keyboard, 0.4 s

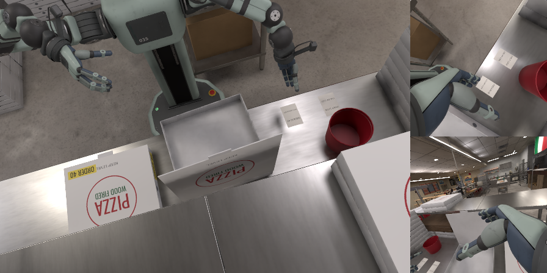R -330 646 466, 90 44 8, 14 -10 -99, 81, tips 13 -10 103, 18 89 104, 3 90 105, -11 90 102. L 182 972 571, 23 65 -72, -8 -73 -68, 76, tips 12 6 105, 18 -82 106, 3 -84 105, -10 -85 102. Camera 2057, -12 92 38, 99 13 0

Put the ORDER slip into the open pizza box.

L> a7 f78 w13 i12 q9 j6
